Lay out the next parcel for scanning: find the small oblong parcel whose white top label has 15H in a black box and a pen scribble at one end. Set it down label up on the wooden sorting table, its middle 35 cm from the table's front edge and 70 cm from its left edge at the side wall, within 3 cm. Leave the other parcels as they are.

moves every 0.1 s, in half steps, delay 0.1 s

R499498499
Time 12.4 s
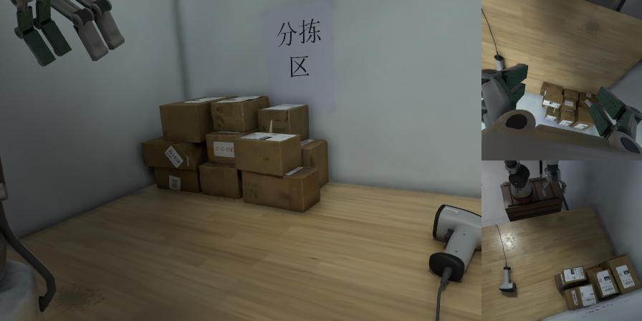C515 R447494380524590535419498559112

R509500511501506504500
R523506531504514513500
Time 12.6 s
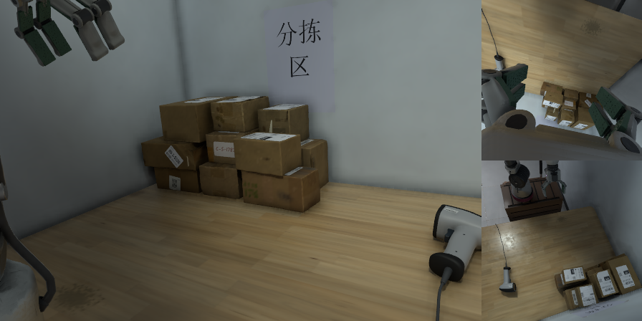C515 R448495381523591535420497560112

R541510555507524524500
R556514572509532531500
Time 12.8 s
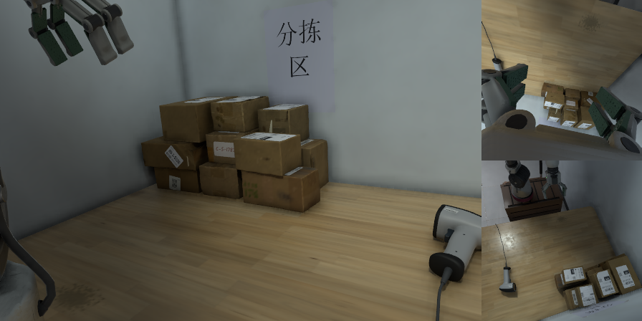C515 R452496387518592535425490566112

R567516583509538534500
R571518587509540534500
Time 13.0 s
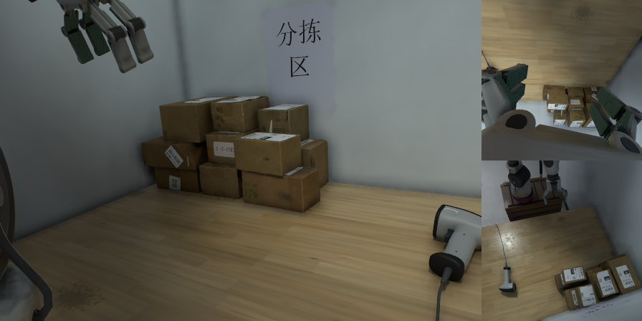C515 R459498395511593536437479574112

R571518587507540535500
R571518587505540535500
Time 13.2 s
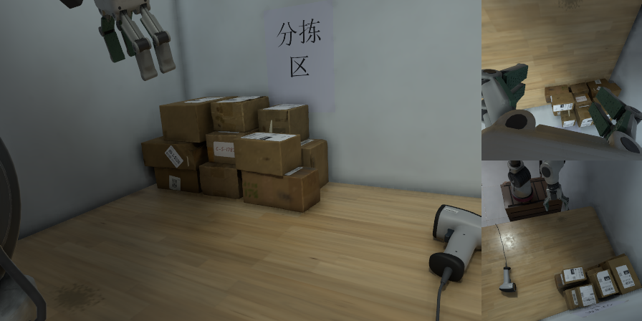C515 R467500405504593537451470582112

R573518586502540535500
R574520584502540535500
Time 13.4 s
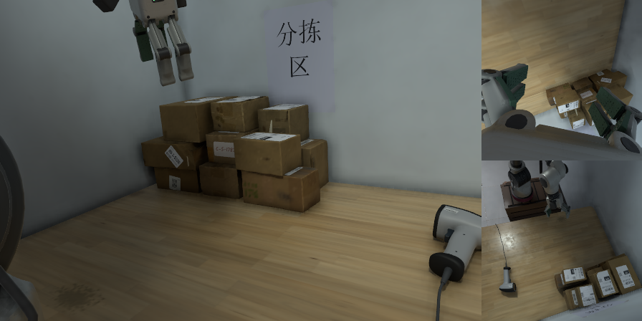C515 R474502414497593537468464588112

R574522584500540537500
R573522583497538537500
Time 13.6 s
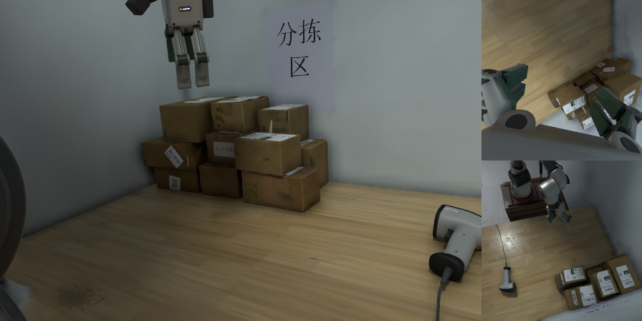C515 R482505423490592537486461591112

R571524584495538537500
R571524584493538535500
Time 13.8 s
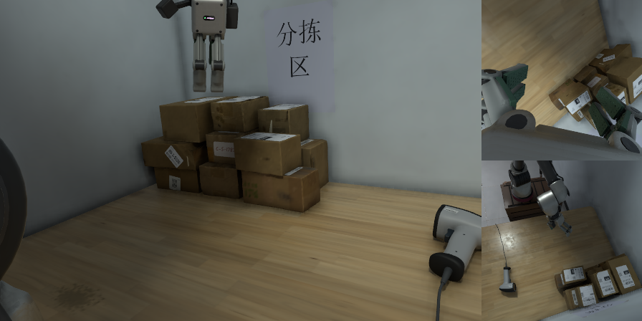C515 R490508432483591537504463593112

R571526584493538535500
R570528583492538537500
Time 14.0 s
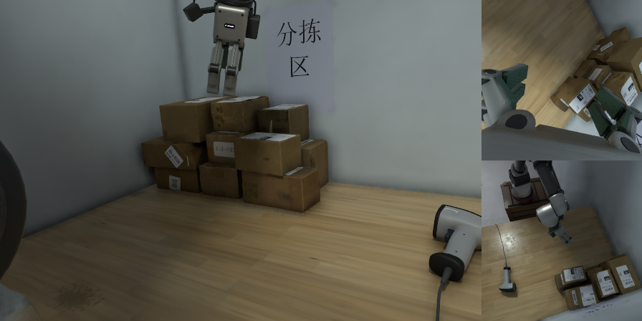C515 R497511441476590537521468592112

R569532584489538537500
R566536584486536537500
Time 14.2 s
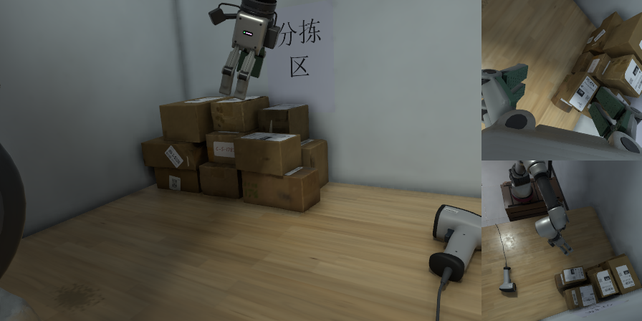C515 R505514450469588537538476589112

R563540584486536537500
R560544584485536535500
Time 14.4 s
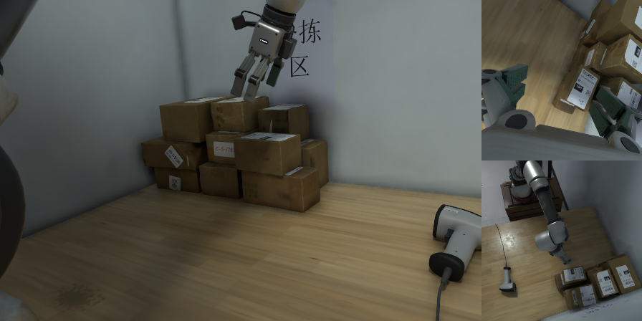C515 R512519459462585536551487585112

R553552583487528527500
R542560580494514514500
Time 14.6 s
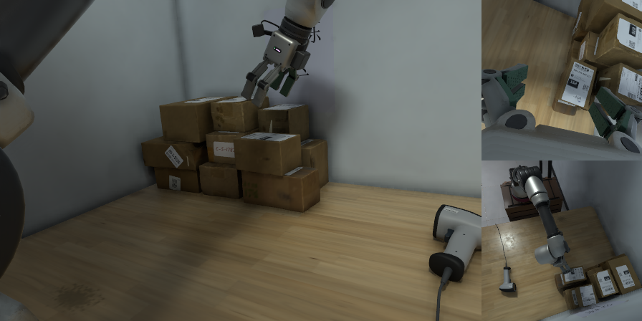C515 R518524467457583535561498579112

R525558566500504506500
R509548548
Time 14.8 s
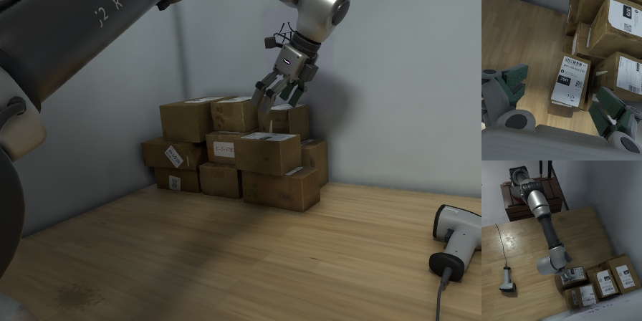C515 R521531475455582535563501578112

R500528525
R496510510
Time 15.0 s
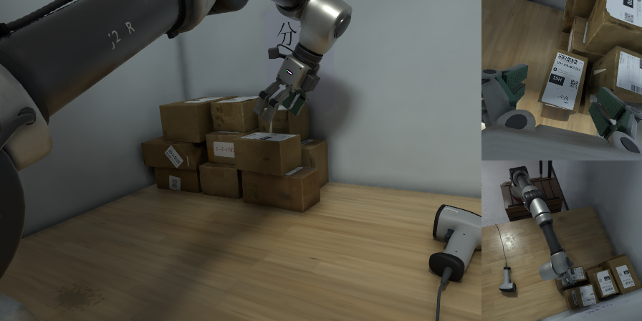C515 R521535478455582535562501578112

hold
hold
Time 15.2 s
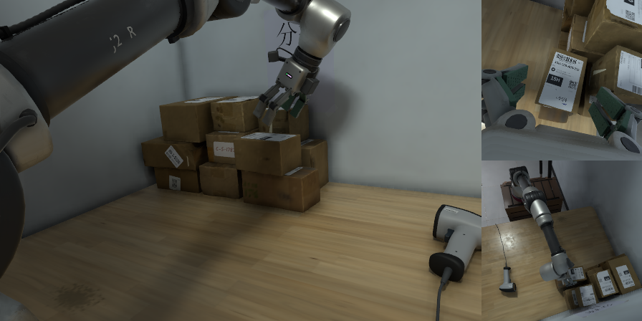C515 R521535478455582536563500578112

R499496499
hold
R500500500
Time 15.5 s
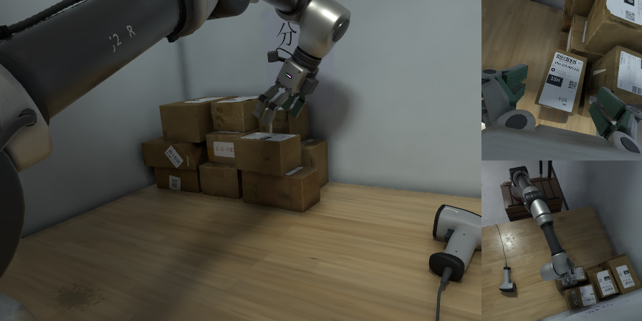C515 R521535478455582536563500578112

R500514506
R499530510
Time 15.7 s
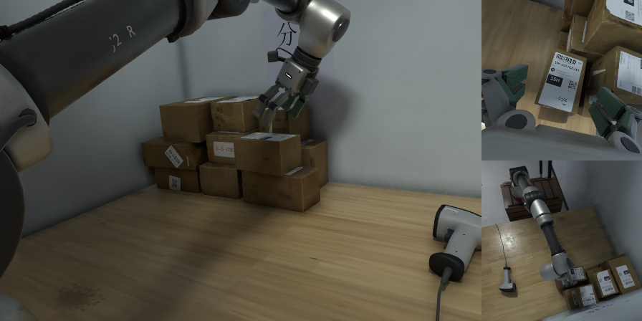C515 R521535478456582536563500578112

R492538514
R485536516
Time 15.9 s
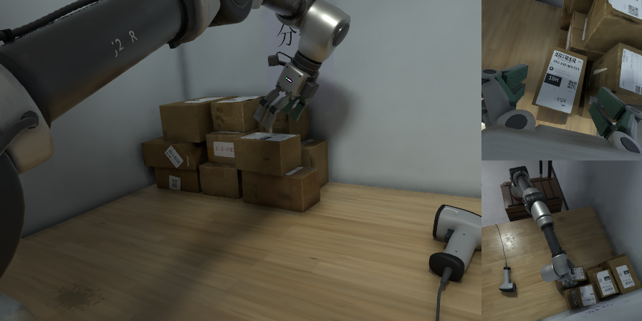C515 R521540480455582536563500578112

R482538516
R480536514
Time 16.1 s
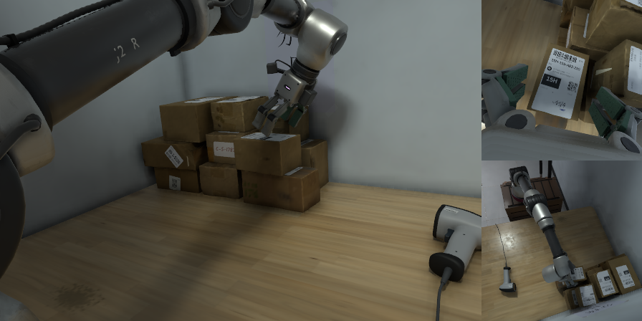C515 R519544482455582536562500578112

R477536514500502500500
R477534514
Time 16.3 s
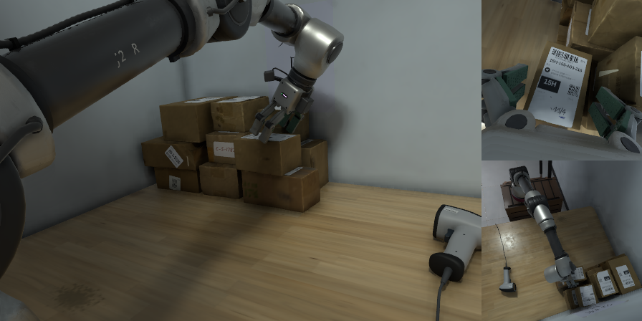C515 R518548483455582536563500578112

R482528513
R486522511
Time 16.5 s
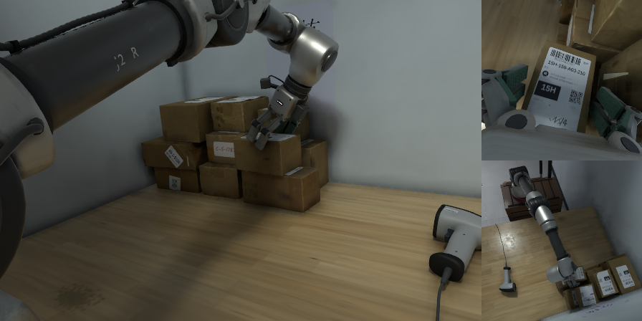C515 R515552485456582536563500578112

hold
hold
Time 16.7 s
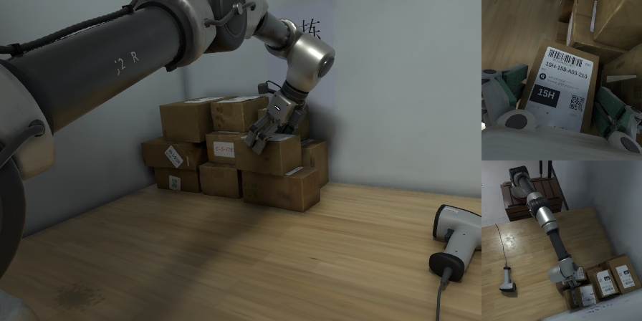C515 R514554486456582536563500578112

hold
hold
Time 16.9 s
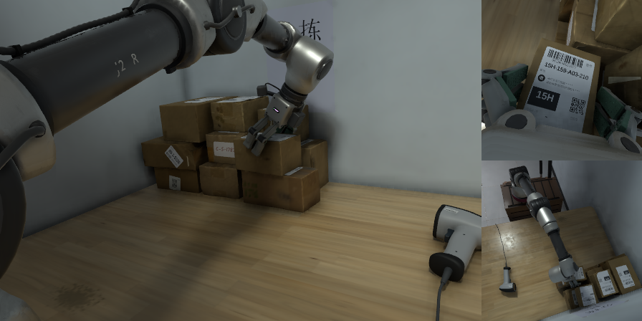C515 R514554486456582536563500578112

hold
hold
R497496497
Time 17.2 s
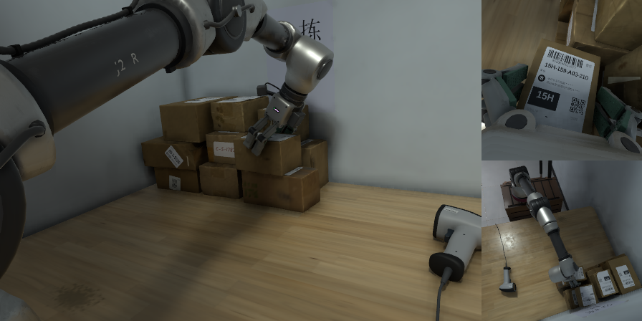C515 R514554486456582536563500578112

R497494497
R497494497
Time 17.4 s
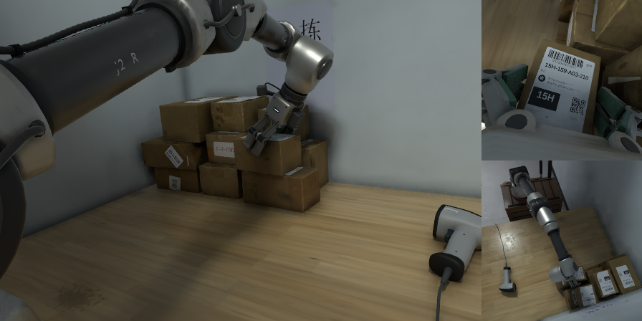C515 R514554486456582536563500577112

hold
hold
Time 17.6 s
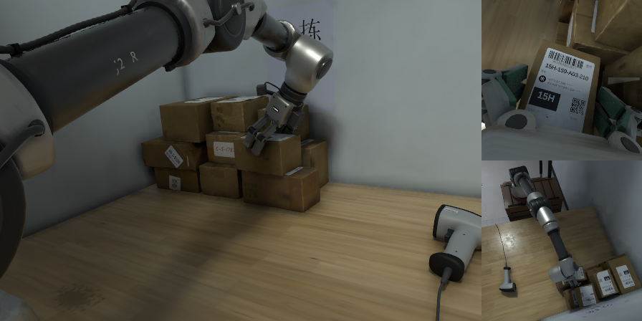C515 R514554486456582536563500577112

hold
R499496499500500500460
R499496499500500500460
R499496499500500500460
hold
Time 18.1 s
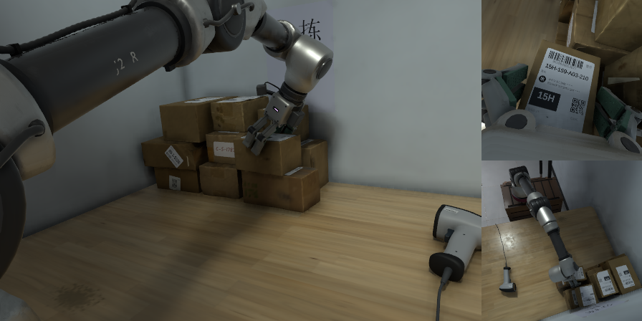C515 R514554486456582536563500577112

hold
R499496499501500499460
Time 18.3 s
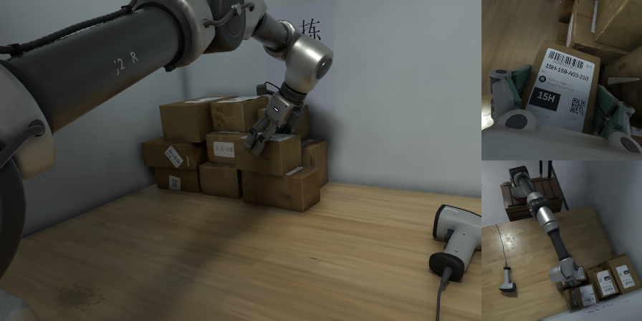C515 R514554486456582536563500577099

R499498499501500499490
R499498499500500500490
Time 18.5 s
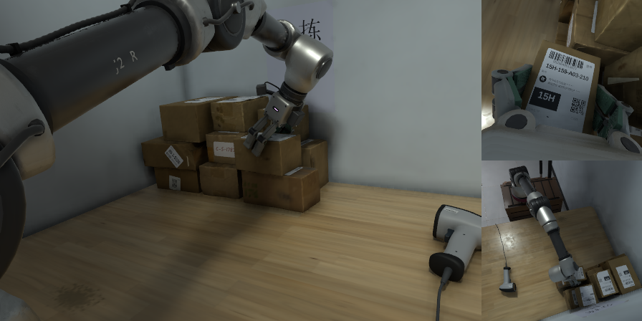C515 R514554486456582536563500578099

R499490499500500500490
R499474496
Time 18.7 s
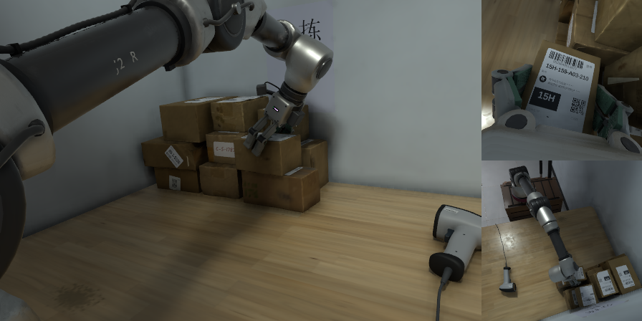C515 R514553486456582536563500578099

R497458494
R497450492
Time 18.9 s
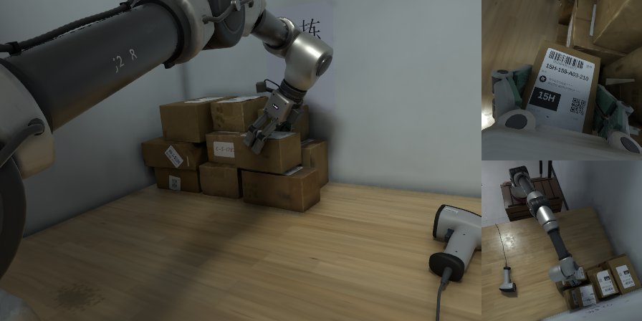C515 R514550486456582536563500577099

R496452490
R496458490
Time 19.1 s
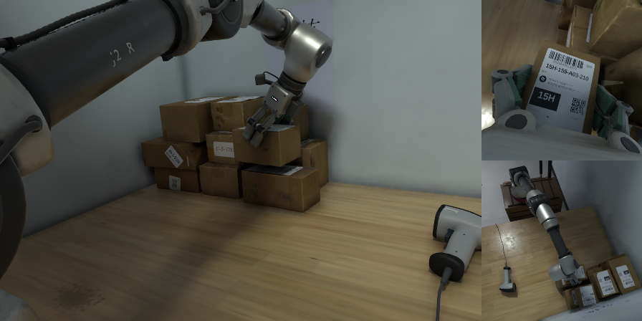C515 R513545485456582536563500577099

R497472492
R497486494
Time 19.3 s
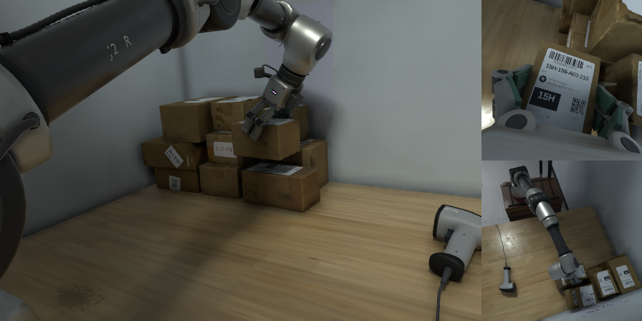C515 R513542484456582536563500577099

hold
R499494499
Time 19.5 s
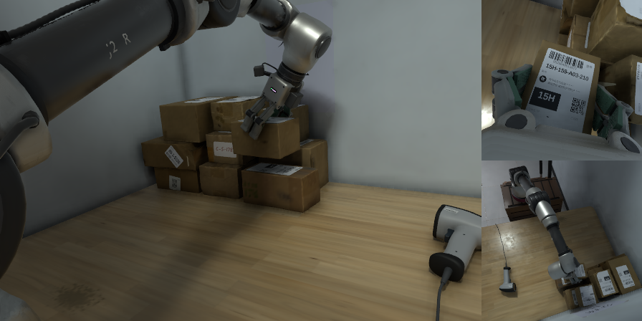C515 R513542484456582536563500578099

hold
R501494484
R504490459
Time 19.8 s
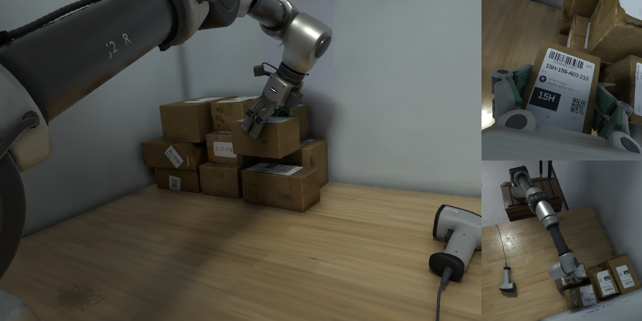C515 R513543483456582536563500578099

R509486428500506500500
R513488404500518500500
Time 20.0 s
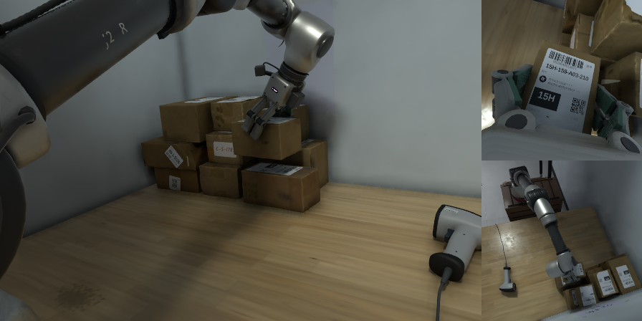C515 R514542477456582537564500577099

R518490388499528499500
R520492382499534499500
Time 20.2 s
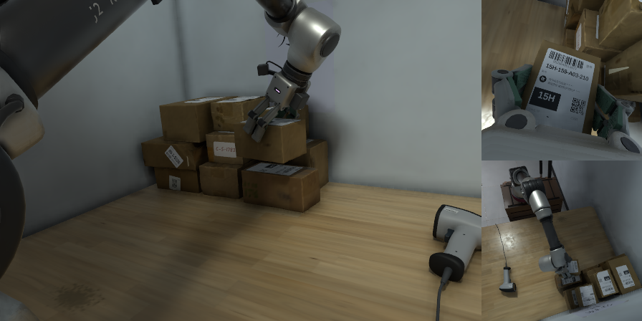C515 R516541466460582542572499569099

R520494382497534500500
R523498382497534500500
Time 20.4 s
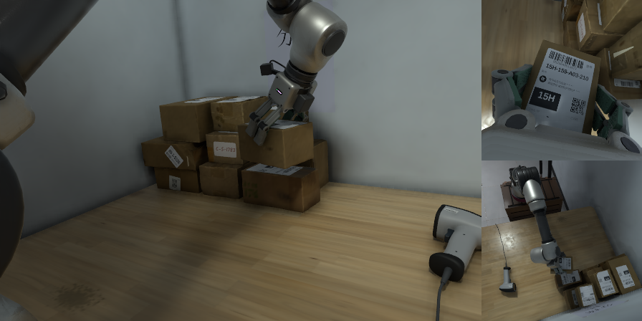C515 R519541454466581547580499559099

R525504387497536500500
R525508387497536500500
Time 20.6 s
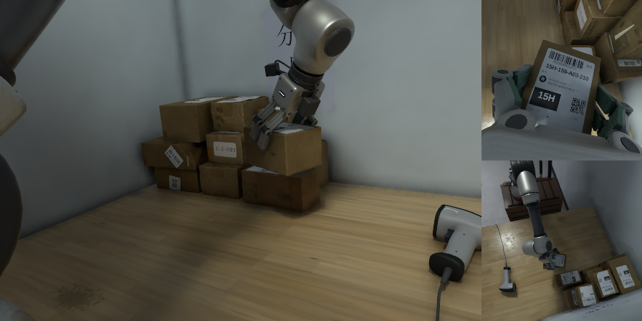C515 R521542442473582551588499548099

R526514388497536500500
R526518388497534500500
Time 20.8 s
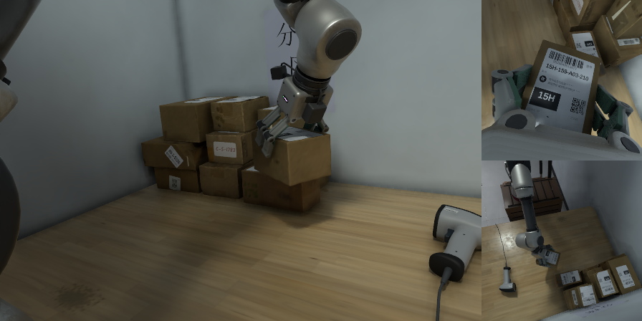C515 R524544430480582554593499536099

R527528392497534500500
R527536395500536500500
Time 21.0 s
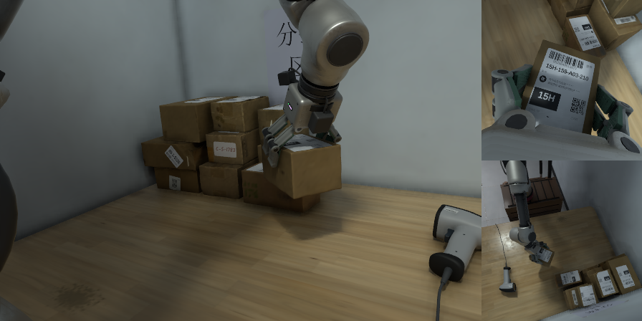C515 R527547419487582556597499524099

R525552404500536500500
R523568414499536501500
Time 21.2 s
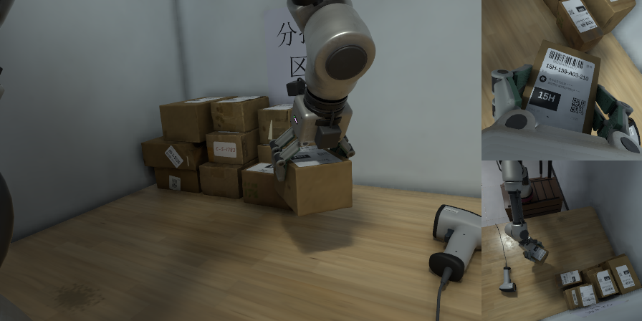C515 R530552408494581558599499511099

R516580432497528500500
R511584455497516500500
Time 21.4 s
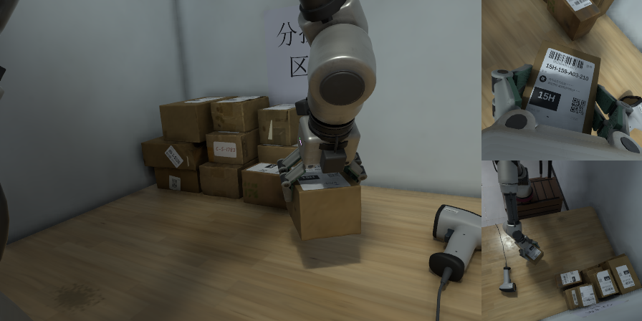C515 R533561401500582558600500500099

R505576475
R501560487
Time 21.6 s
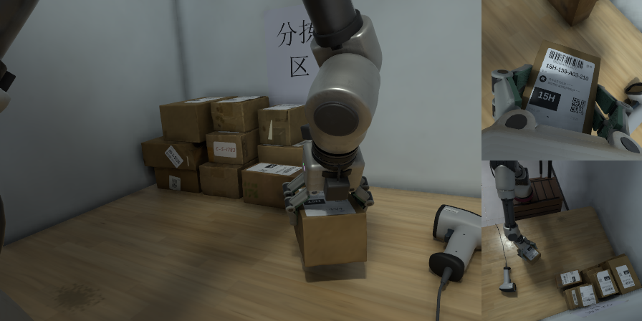C515 R534570398502582557600500497099

R499540493
R497526497
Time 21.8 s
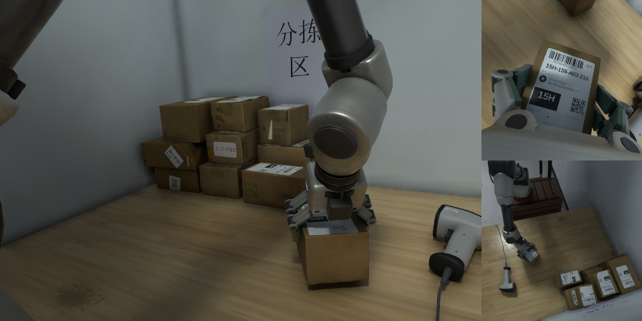C515 R534575398502582557600500498099

R497512500
R497502500
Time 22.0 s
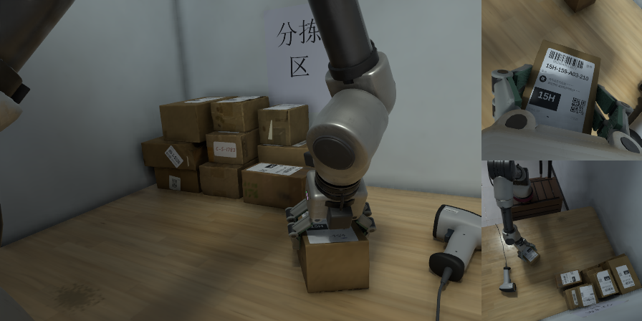C515 R534577397501582557600500498099

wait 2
R497502500501500499513
hold
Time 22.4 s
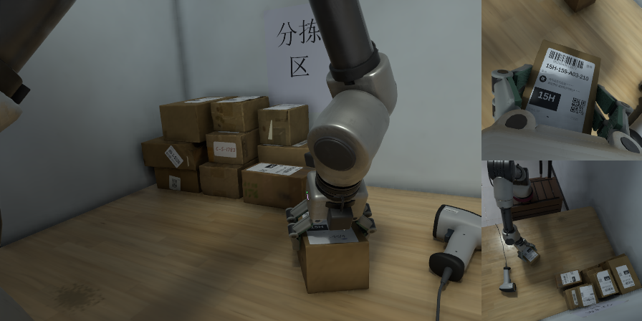C515 R534577397501582557600500498099

hold
hold
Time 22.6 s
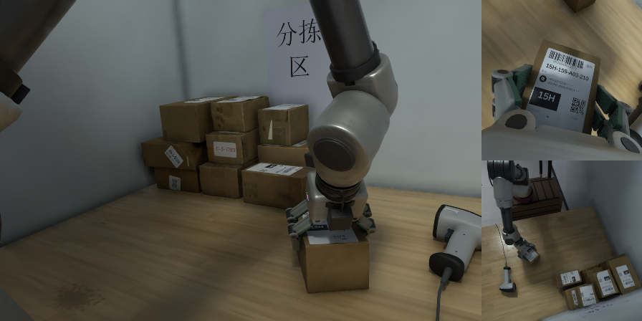C515 R534577397501582557600500498103

hold
hold
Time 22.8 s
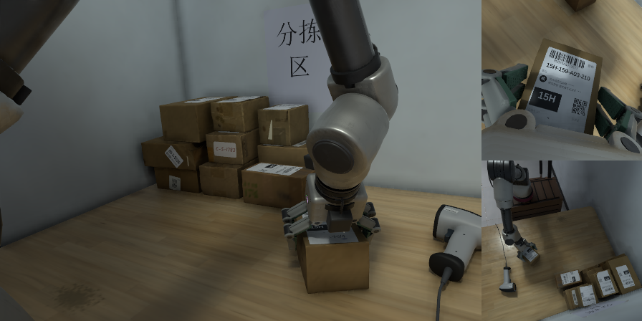C515 R534577398502582557600500498112

R499484493
R498464479
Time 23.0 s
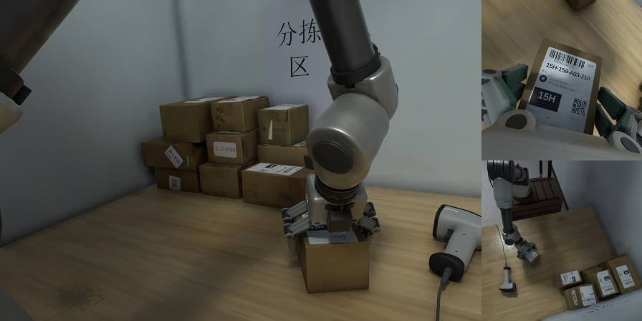C515 R534577397502582557600500498112

R497440463
R495418453
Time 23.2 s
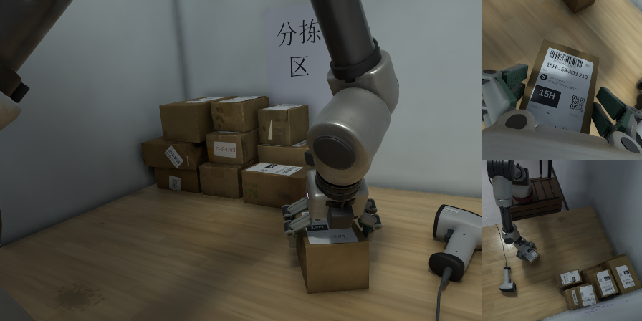C515 R534573395502582557600500497112

R497406452
R495402453
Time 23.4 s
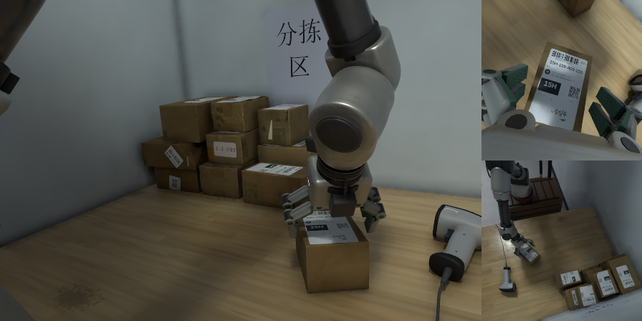C515 R533564390502582558600499497112

R494414460
R496432470
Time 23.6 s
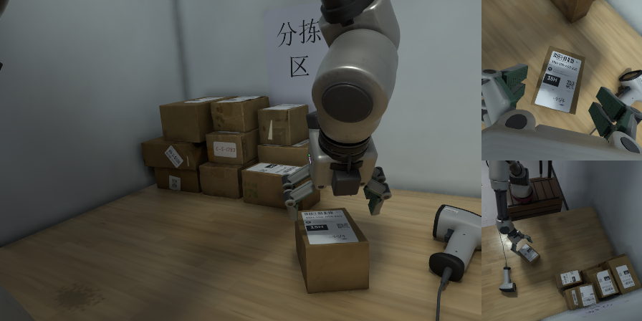C515 R533554385502582558600499497112

R498458482
hold
